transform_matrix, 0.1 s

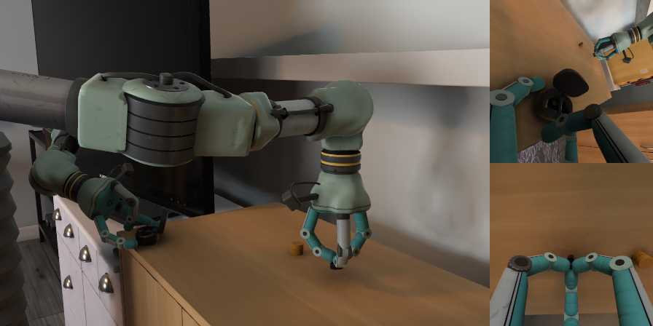R 625 -419 909, 0 0 -100, 54 84 0, 4, tips 0 -11 132, 8 5 131, -8 5 131. L 427 -106 922, 58 -74 -34, 21 -27 94, 72, tips 0 -29 102, 45 -26 146, -45 -26 146. Camera 142 -947 1215, 50 84 -20, 86 -52 -1
right matrix: -0.842 0.539 -0.003 0.625 0.539 0.842 -0.002 -0.419 0.001 -0.004 -1.000 0.909; gripper: 0.004; thumb: 0.000 -0.011 0.132; index: 0.008 0.005 0.131; middle: -0.008 0.005 0.131
left matrix: 0.789 0.207 0.578 0.427 0.614 -0.273 -0.740 -0.106 0.005 0.939 -0.343 0.922; gripper: 0.072; thumb: 0.000 -0.029 0.102; index: 0.045 -0.026 0.146; middle: -0.045 -0.026 0.146

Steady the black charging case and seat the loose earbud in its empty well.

right matrix: -0.842 0.539 -0.002 0.626 0.539 0.842 -0.003 -0.420 0.000 -0.003 -1.000 0.896; gripper: 0.002; thumb: 0.000 -0.011 0.131; index: 0.007 0.004 0.130; middle: -0.007 0.004 0.130
left thumb: 0.000 -0.029 0.103; index: 0.045 -0.026 0.147; middle: -0.045 -0.026 0.147
